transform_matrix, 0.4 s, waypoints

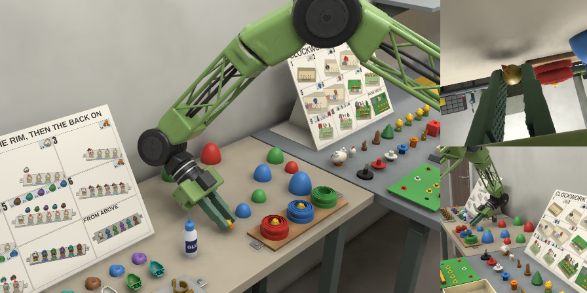R 810 164 17, -75 33 -58, -40 -92 0, 18. Base. Camera 636 1064 699, 19 -86 -47, -97 -22 1
matrix: 0.532 -0.402 -0.745 0.810 -0.234 -0.915 0.327 0.164 -0.814 0.000 -0.581 0.017; gripper: 0.018
base: 0.000 0.000 0.000

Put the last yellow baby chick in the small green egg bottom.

matrix: 0.669 -0.434 -0.603 0.814 -0.326 -0.901 0.287 0.162 -0.668 0.005 -0.744 0.019; gripper: 0.017
